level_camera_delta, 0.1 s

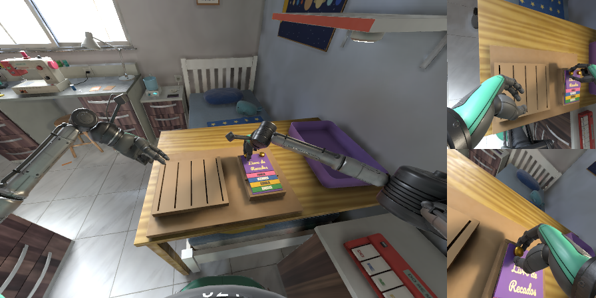R 107 470 459, -1 100 -1, 1 1 100, 17, tips 14 30 124, 24 62 126, 6 61 125, -9 40 59, -21 40 54. L -206 368 341, 82 45 -35, 11 -73 -67, 21, tips 11 -37 124, 21 -80 125, 4 -67 125, -10 -40 66, -22 -39 59. Base. Head -2 41. Camera 556, 0 69 73, 100 0 0

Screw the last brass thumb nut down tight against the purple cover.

R498500499500549499485t502511497i499491497m500492497r500501498l500501499 L500500499t500500500i499500500r500500500l500500501 B500500500
